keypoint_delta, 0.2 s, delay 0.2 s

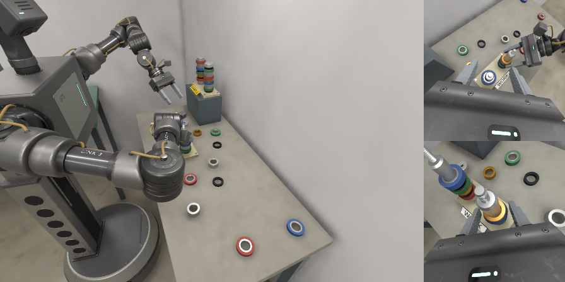R -121 571 741, 22 71 67, 95 0 -31, 61. L -169 423 856, 59 71 -39, -54 0 -84, 71. Base. Camera 667, 1 62 78, 100 -1 0

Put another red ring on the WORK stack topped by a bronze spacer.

R496496479 L509509476
